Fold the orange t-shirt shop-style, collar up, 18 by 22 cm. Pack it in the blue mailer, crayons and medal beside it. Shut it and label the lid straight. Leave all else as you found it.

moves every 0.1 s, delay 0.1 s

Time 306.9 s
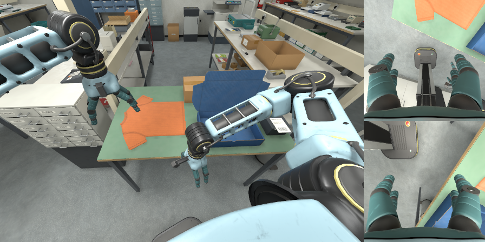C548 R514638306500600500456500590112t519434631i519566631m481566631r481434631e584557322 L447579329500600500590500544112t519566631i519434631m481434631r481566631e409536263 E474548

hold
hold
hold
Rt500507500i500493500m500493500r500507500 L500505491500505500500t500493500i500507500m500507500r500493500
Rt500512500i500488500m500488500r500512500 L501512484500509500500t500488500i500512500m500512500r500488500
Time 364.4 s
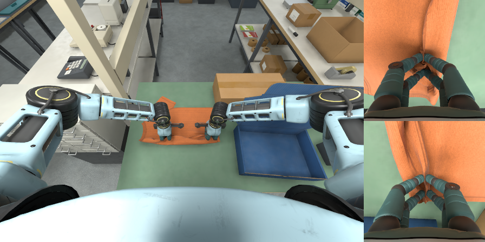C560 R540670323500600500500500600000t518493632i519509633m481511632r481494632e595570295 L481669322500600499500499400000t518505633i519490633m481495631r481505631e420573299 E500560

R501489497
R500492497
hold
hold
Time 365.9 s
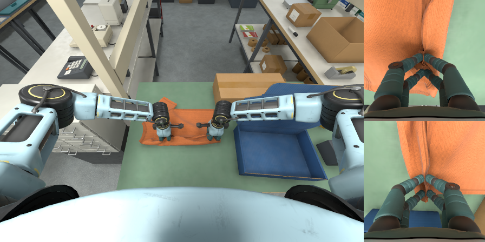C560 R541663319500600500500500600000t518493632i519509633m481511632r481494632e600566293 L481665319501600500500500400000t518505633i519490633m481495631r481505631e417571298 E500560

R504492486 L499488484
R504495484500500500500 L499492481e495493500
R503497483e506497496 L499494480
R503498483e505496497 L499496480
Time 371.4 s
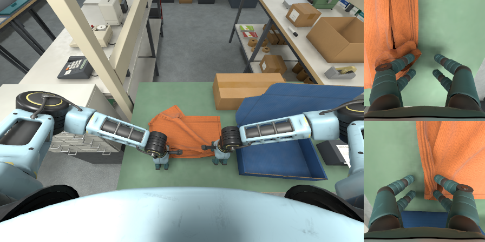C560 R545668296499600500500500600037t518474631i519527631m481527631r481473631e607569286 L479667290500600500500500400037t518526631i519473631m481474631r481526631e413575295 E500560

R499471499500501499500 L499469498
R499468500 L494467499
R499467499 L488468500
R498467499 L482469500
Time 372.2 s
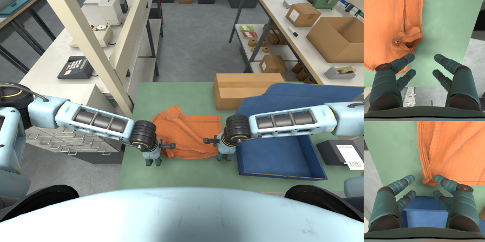C560 R544649296500600500500500600037t518474631i519527631m481527631r481473631e611560284 L473649291501600500500500400037t518526631i519473631m481474631r481526631e403564293 E500560

L494491499
hold
hold
hold
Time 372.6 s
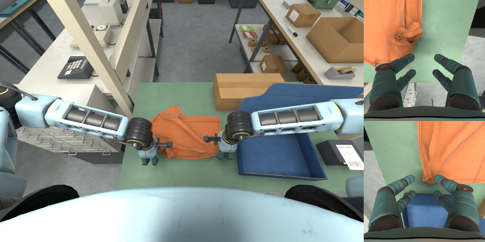C560 R544646296500600500500500600037t518474631i519527631m481527631r481473631e612558283 L470646291500600500500500400037t518526631i519473631m481474631r481526631e400561291 E500560

R499499499
R499495499e499495501 L499495499e501494501
R499486499e499487501 L499486499e500485501
R500477499e501479500 L500477499e499478500
R500470499e501473499 L500470499e499473500
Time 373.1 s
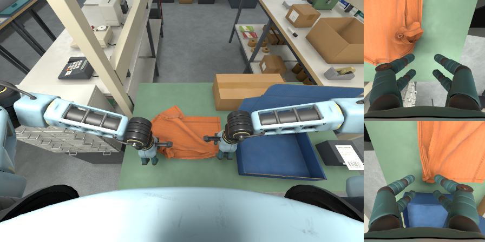C560 R544644296500600500500500600037t518474631i519527631m481527631r481473631e612557283 L470645291500600500500500400037t518526631i519473631m481474631r481526631e400560291 E500560

R500470498e501473499 L500470499e500472500
R500471498e500472500 L500471499e500472500
R500475499e499473501 L500475499e501474500
R500483499e498479502 L500483499e502480501
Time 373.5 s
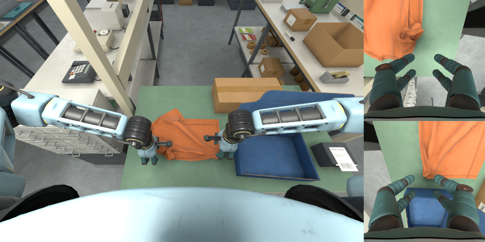C560 R544644296500600500500500600037t518474631i519527631m481527631r481473631e612557283 L470644291500600500500500400037t518526631i519473631m481474631r481526631e400560291 E500560

L500491499
hold
hold
hold
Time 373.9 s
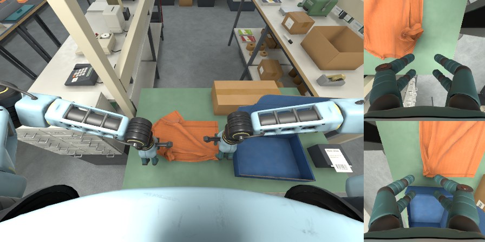C560 R544645296500600500500500600037t518474631i519527631m481527631r481473631e612558283 L470646291500600500500500400037t518526631i519473631m481474631r481526631e400560291 E500560

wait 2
B501500500
B502500500
B504501500
B506501500
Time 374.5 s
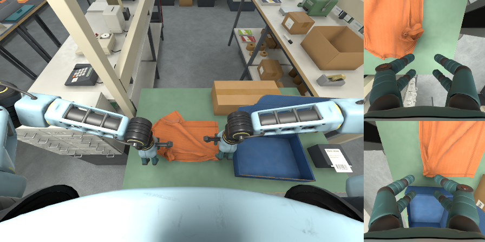C560 R544645296500600500500500600037t518474631i519527631m481527631r481473631e612558284 L470645291500600500500500400037t518526631i519473631m481474631r481526631e400560292 E500560

B507501500
B507501500
B508501500
B510501500
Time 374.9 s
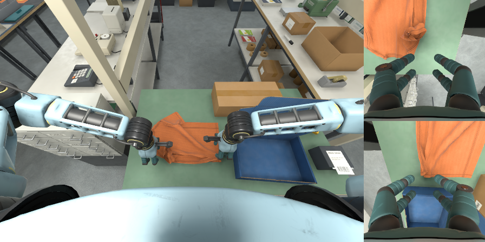C560 R544645296500600500500500600037t518474631i519527631m481527631r481473631e612557284 L470646291500600500500500400037t518526631i519473631m481474631r481526631e400560291 E500560

R500499499 B510502500
B510502500
B510501500
B510501500
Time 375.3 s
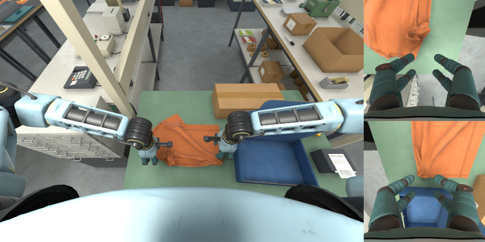C560 R544645296500600500500500600037t518474631i519527631m481527631r481473631e612557284 L470646291500600500500500400037t518526631i519473631m481474631r481526631e400560292 E500560

B510502500
B510502500
B509501500
B507501500
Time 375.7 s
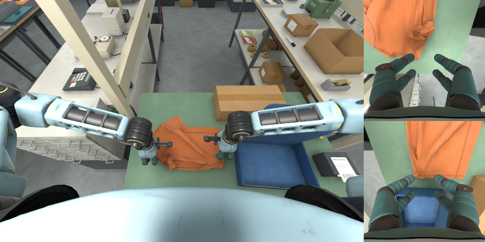C560 R544645296500600500500500600037t518474631i519527631m481527631r481473631e612557284 L470645291500600500500500400037t518526631i519473631m481474631r481526631e400560292 E500560

B506501500
B506501500
B504500500
B502500500
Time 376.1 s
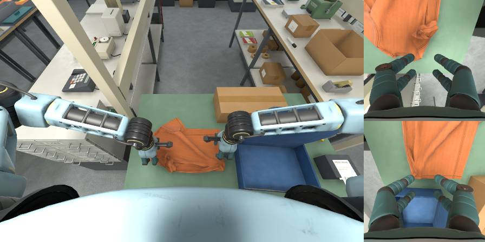C560 R544645296500600500500500600037t518474631i519527631m481527631r481473631e612557284 L470645291500600500500500400037t518526631i519473631m481474631r481526631e400560291 E500560

hold
hold
hold
hold
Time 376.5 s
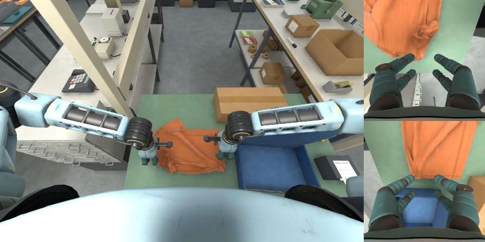C560 R544645296500600500500500600037t518474631i519527631m481527631r481473631e612557283 L470645291500600500500500400037t518526631i519473631m481474631r481526631e400560291 E500560

hold
hold
hold
hold
hold
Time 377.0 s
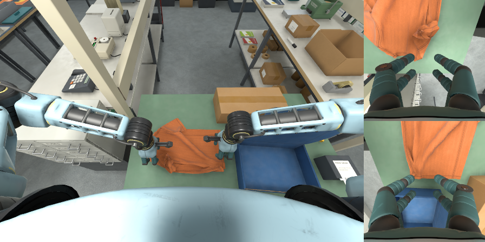C560 R544645296500600500500500600037t518474631i519527631m481527631r481473631e612557283 L470645291500600500500500400037t518526631i519473631m481474631r481526631e400560291 E500560

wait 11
Re498495503
Re493484509
Re487473515 Le500500500
Re482465518
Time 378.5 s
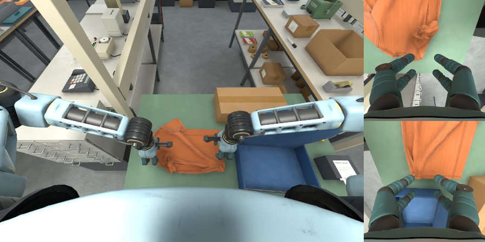C560 R544645296500600500500500600037t518474631i519527631m481527631r481473631e610554286 L470646291500600500500500400037t518526631i519473631m481474631r481526631e400560291 E500560

Re477462519
Re474462518
hold
hold
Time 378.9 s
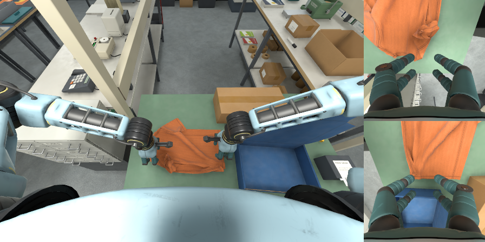C560 R544645296500600500500500600037t518474631i519527631m481527631r481474631e605545290 L470645291500600500500500400037t518526631i519473631m481474631r481526631e400560291 E500560

hold
hold
hold
hold
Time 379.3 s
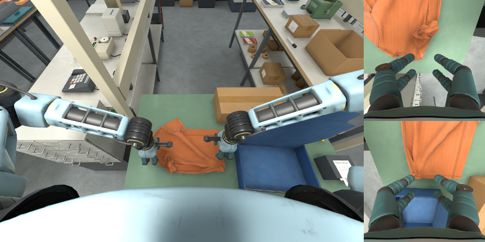C560 R544645296500600500500500600037t518474631i519527631m481527631r481474631e602541291 L470645291500600500500500400037t518526631i519473631m481474631r481526631e400560291 E500560

hold
R500501499 L500502499
R500508499e499507501 L500508499e500507500
R500517499e498515502 L500517499e501516500
R500526499e497523503 L500525499e501523501
R500529499e498528502 L500529499e501527501
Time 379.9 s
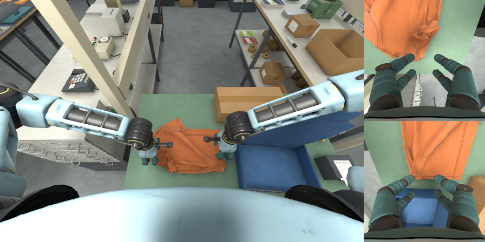C560 R544646296500600500500500600037t518474631i519527631m481527631r481474631e602542292 L470646291500600500500500400037t518526631i519473631m481474631r481526631e401561291 E500560

R500529499e499529501 L500529499e501528500
R500525499e500526500 L500525499e500525500
R500517498e502520498 L500517499e498521500
hold
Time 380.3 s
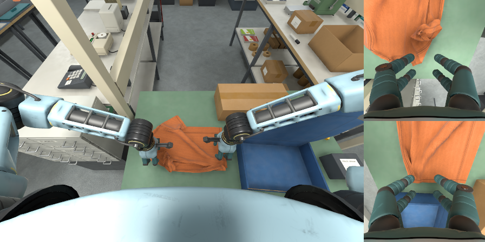C560 R544647296500600500500500600037t518474631i519527631m481527631r481474631e602542292 L471648291500600500500500400037t518526631i519473631m481474631r481526631e401562291 E500560

hold
hold
hold
R500501500t500498500i500502500m500502500r500498500 L500501500t500502500i500499500m500498500r500502500
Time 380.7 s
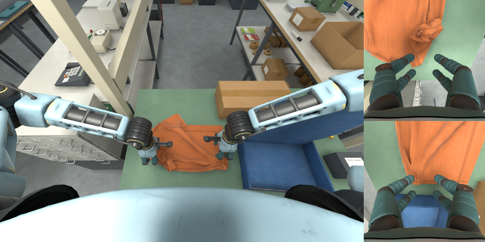C560 R544645296500600500500500600037t518474631i519527631m481527631r481474631e602541291 L471645291500600500500500400037t518526631i519473631m481474631r481526631e400560291 E500560

R499502504500500498500 L502501506500498500500
R497503508500500497500e493508506 L504502513500496500500
R496505512500500495500e490510509 L506503520500495500500
R494506515500500495500e488513510 L507504524500494500500
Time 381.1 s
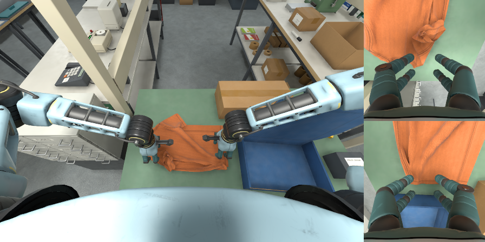C560 R544646298503600500501500600040t518472631i519528631m481528631r481472631e601542293 L471646294500600500503500400039t518528631i519473631m481472631r481528631e402561292 E500560

R494506516500500494500e489514510 L508504527500493500500
R494506516500500494500e489518509 L509504528500493500500
R493507517501499493500e489521509 L509504529500492500500
R494507518501499493500e489522509 L510504530501492500500
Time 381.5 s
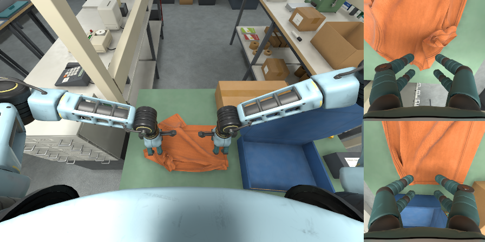C560 R542648303509600499500501600040t518472631i519528631m481528631r481472631e598546295 L474647302500600499509499400039t518528631i519473631m481472631r481528631e404561294 E500560

R494508519501500494500 L510504532501492500500
R495508520500500494500 L510505533501492499500
R497509520 L511505533501492499500
R499509521 L511505534501491499500
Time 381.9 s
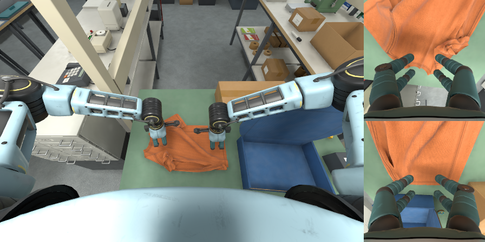C560 R541651309516599499500501600040t518472631i519528631m481528631r481472631e594552298 L477650313500600500518500402039t518528631i519473631m481472631r481528631e409562296 E500560

R500509521 L511505535501491500500
R501509521501500500500 L511505535500491500500
R502509521 L511505535500491500500
R502509522 L511505535501491500500
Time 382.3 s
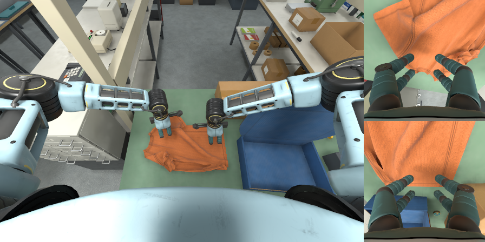C560 R541654316518598499500501600040t518472631i519528631m481528631r481472631e590554300 L480652324500600499528499404040t518528631i519473631m481472631r481528631e415564299 E500560

R502509522 L511508534501490500500
R501509522 L511512532501489500500
R501509521 L511514531501488500500
R501509520 L512515530501487499500
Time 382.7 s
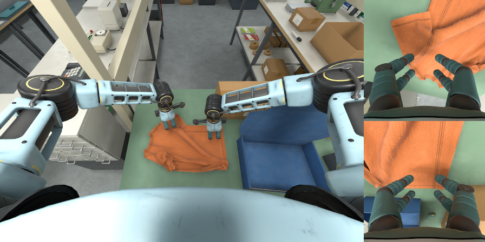C560 R541658324518598500500500600040t518472631i519528631m481528631r481472631e588557301 L484655336500600499540499408040t518528631i519473631m481472631r481528631e424568301 E500560

R502511517501500501500 L511515529501488500500
R503513513 L511515528501488500500
R503516510501500503500 L510515527501489500500
R503517507500500503500 L510515525501489500500
